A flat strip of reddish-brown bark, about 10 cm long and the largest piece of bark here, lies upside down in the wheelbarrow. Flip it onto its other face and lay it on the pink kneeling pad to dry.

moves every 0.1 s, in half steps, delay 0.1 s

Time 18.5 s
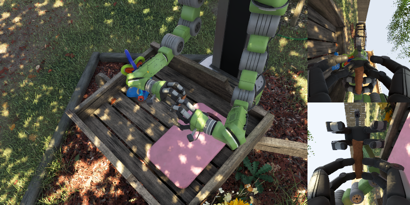C550 R510694410583500444500600501015t518484630i518515629m482514629r482486629e504696507 L498694397417503556497400502046t518531631i518469630m482469630r482531630e579720428

hold
hold
L500498500498500501500t500496500i500505500m500505500r500495500
L500498500497500503500t500490500i500511500m500511500r500489500
Lt500488500i500512500m500512500r500488500
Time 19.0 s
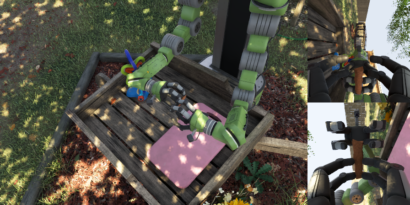C550 R510694410583500444500600501015t518484630i518515629m482514629r482486629e504696507 L498694397417503556498400503041t518529631i518472630m482472630r482528630e579720428

Lt500490500i500512500m500512500r500488500
Lt500493500i500510500m500511500r500490500
Lt500495500i500505500m500505500r500495500
Lm500501500r500499500
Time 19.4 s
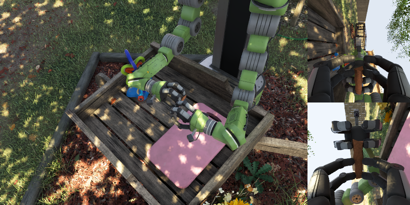C550 R510694410583500444500600501015t518485629i518515629m482514629r482486629e504696507 L498694397417503556498400503015t518516631i518486630m482484631r482517631e579720428

Lt500505499i500502499m500504498r500496498
Lt500505498i500503497m500506496r500494496
Li500503498m500506497
Lt500500499i500502499r500494497
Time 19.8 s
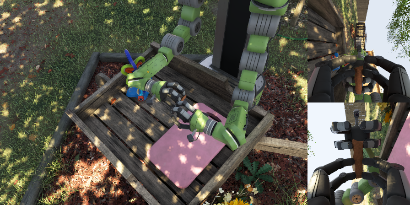C550 R510694410583500444500600501015t518485629i518515629m482514629r482486629e504696507 L498694397417503556498400503015t518519629i518488629m482484631r482516630e579720428

Li500502500m500506497r500493497
Lt500498499i500502499m500507496
Li500503498m500508496r500492496
Lr500491496
hold
hold
hold
hold
hold
hold
hold
hold
hold
hold
hold
hold
hold
hold
hold
Li500500501
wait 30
Rt500503499i500496499m500496498r500504498
R503498503t500501500i500499500m500499500r500501500
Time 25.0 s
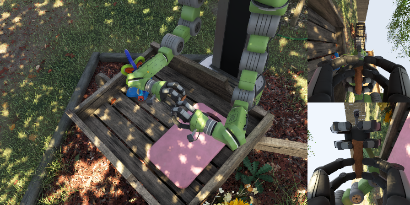C550 R510694410583500444500600501015t518485629i518515629m482514629r482486629e504696507 L498694397417503556498400503009t518517628i518492627m482484630r482516630e579720428

Rt500499500i500501500m500501500r500499500
Rt500498500m500501500r500498500
R500500503501500502500t500498500i500502500m500502500r500498500
R497498503501500504500t500497500i500502500m500503500r500497500 L500498500
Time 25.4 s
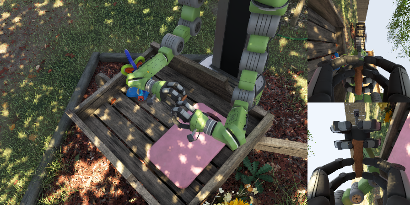C550 R511694410583501444500600501018t518483629i518517630m482515630r482485629e504696507 L498694397417503556498400503009t518517628i518492627m482484630r482516630e579720428

Rt500494500i500506500m500507500r500493500
Rt500489501i500511501m500512501r500488501
hold
Rr500493501
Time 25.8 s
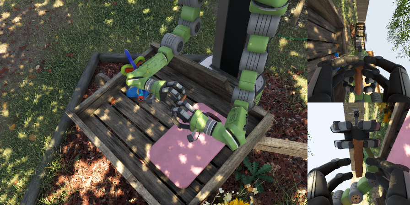C550 R510694410583502444498600501035t518474630i518525630m482524630r482476630e504696507 L498694397417503556498400503009t518517628i518492627m482484630r482516630e579719428

Rm500503500
hold
Ri500501500
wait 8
R500498503501502502500 L501498502499502498500
R491494508502502509500 L506500498492506494500
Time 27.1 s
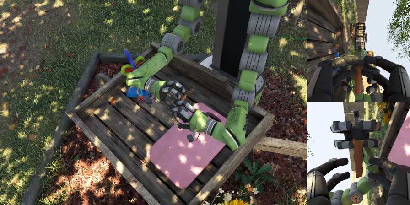C550 R510694410583502444498600501042t518471630i518529631m482529630r482471631e504696507 L498694397417503556498400503009t518517628i518492627m482484630r482516630e579720428

R483490514504504517500 L511500491485512489500
R476488518505504527500 L512504487480516483500
R473486520509506535500 L513508484475520477500
R467484523510506539500 L512514480470522471500
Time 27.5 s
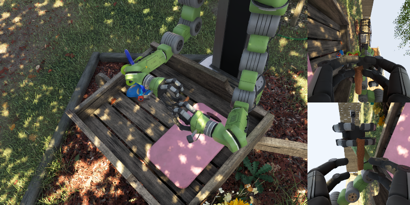C550 R507693412580514442486599504042t518471630i518529631m482529630r482471631e503694509 L500695395422515561491401513009t518517628i518492627m482484630r482516630e577715422

R467484523511508541500 L509522477467520468500
R466484521511508543500 L509530477459520461500
R467484520511506543500 L509534474454518458500
R467486520511506543500 L504540473456516461500
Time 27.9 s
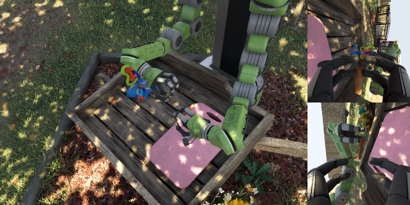C550 R499691416569541440458590513042t518471630i518529631m482529630r482471631e503688511 L502701390437544564474410536009t518517628i518492627m482484630r482516630e573696417

R470494517511508543500 L502550472459520461500
R470492515511508543500 L502552472459530458500
R472492513512508542500 L505554472460540456500
R473492512511508543500 L506558474458550454500
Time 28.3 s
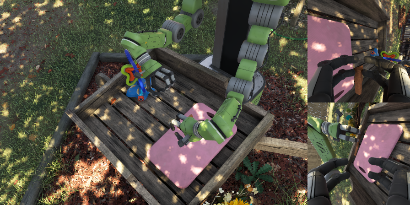C550 R492689420548565441433570523042t518471630i518529631m482529630r482471631e506679513 L501712384450574545449433554009t518517628i518492627m482484630r482516631e568694419

R473494512511508543500e496548467 L508568472457558453500
R474496509511506541500 L507582481454548449500
R473494505509508542500 L497574487458522457500
R478492505511508543500 L492566491460512466500
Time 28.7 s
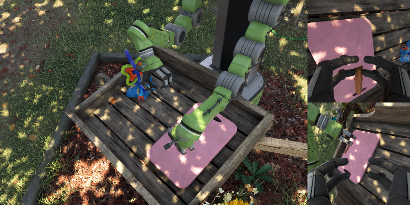C550 R485689422522581445416544532042t518471630i518529631m482529630r482471631e507683509 L502727378486595529451468581009t518517628i518492627m482484631r482516631e557686419

R480498507511508541500 L496568495464510470500
R481502503510506536500 L500572497477506483500
R484502500509504532500 L502570499491502492500
R487500500506504526500 L503560500e502518506
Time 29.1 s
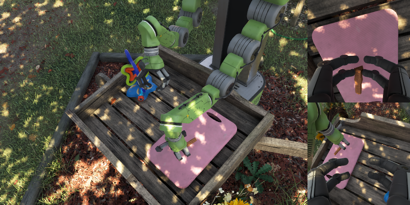C550 R479689423494587451409515539042t518471630i518529631m482529630r482471631e511684506 L501742376508599506453499588009t518517628i518492627m482484631r482516631e550689426

R490498501504504520500 L504542502e504522505
L503522503498500501500
hold
hold
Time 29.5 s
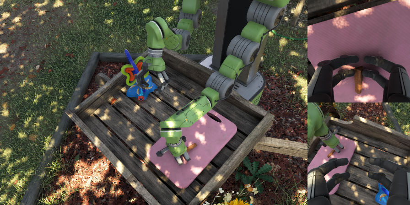C550 R476689423480587455409500541042t518471630i518529631m482529630r482471631e513686504 L501751375509599504453500588009t518517628i518492627m482484630r482516630e551693426

hold
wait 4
L504502505i500499500m500507497r500492497
Lt500505502i500492502m500500499r500500499
L503502503t500511504i500482503m500490500r500509500
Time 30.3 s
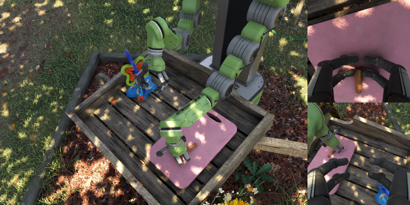C550 R476689423480587454409500541042t518471630i518529631m482529630r482471631e513686504 L501751375509599504453501588009t518517628i518492627m482484630r482516630e551693426

L503498503t500512503i500479503m500486501r500514501
L500480500t500508501m500486501r500514501
L499462496m500493500r500508500
L499446490494500505500r500503500
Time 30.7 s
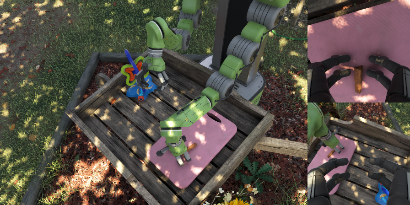C550 R476689423480587454409500541042t518471630i518529631m482529630r482471631e513686504 L501750375509599504453501589041t518530631i518472631m482472631r482528631e551693426

L499436483488500510500
L501432473483502517500
L503430463477502522500
L506432455473502523500
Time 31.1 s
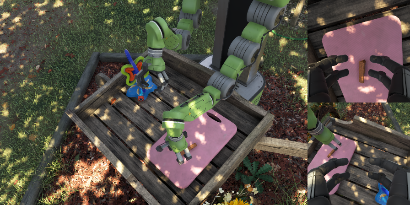C550 R476689423480587454409500541042t518471630i518529631m482529630r482471631e513686504 L501737371501600496454504589045t518531631i518470631m482470631r482531631e552693426

L507432447471502525500
L508436438474502525500
L508440433474500525500
L509450437477500519500
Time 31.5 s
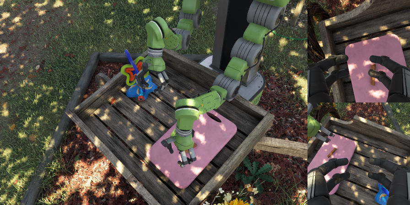C550 R476689423480587454409500541042t518471630i518529631m482529630r482471631e513686504 L501722359483596476453513587045t518531631i518470631m482470631r482531631e557696426

L508462448482500516500
L505478472
hold
L498496501497500500500
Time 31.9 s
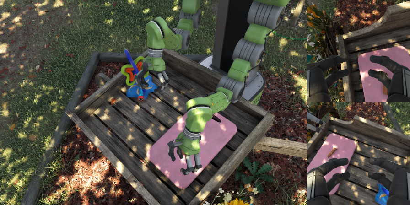C550 R476689423480587454409500541042t518471630i518529631m482529630r482471631e513686504 L503714347472590465451518585045t518531631i518470631m482470631r482531631e561696423

hold
hold
hold
hold
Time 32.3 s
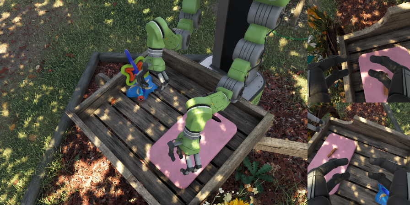C550 R476689423480587454409500541042t518471630i518529631m482529630r482471631e513686504 L502714347473589464452519585045t518531631i518470631m482470631r482531631e560696423

hold
hold
L501498502
hold
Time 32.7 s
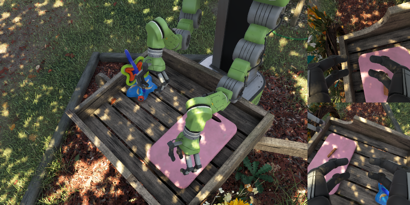C550 R476689423480587454409500541042t518471630i518529631m482529630r482471631e513686504 L502714347473589464452519585045t518531631i518470631m482470631r482531631e560696423

hold
hold
hold
hold
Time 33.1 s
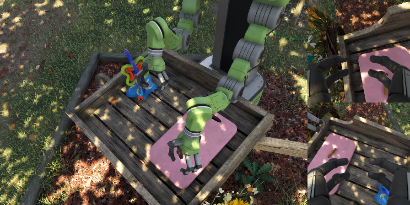C550 R476689423480587454409500541042t518471630i518529631m482529630r482471631e513686504 L503714347473589464452519585045t518531631i518470631m482470631r482531631e560696423

done
